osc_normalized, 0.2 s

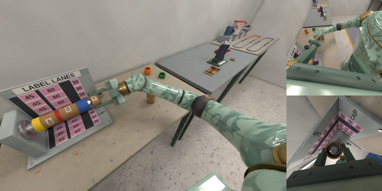R 555 37 120, 9 96 -25, -63 -14 -77, 47. L 329 171 366, 11 -85 -52, -98 0 -21, 110. Base. Camera 180 -32 449, 67 -29 -68, -40 -92 0

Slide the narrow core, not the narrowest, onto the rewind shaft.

[-0.015, 0.068, 0.002, 0.000, 0.000, 0.000, 0.26, 0.000, 0.000, 0.000, 0.000, 0.000, 0.000, -1.00, 0.000, 0.000, 0.000]
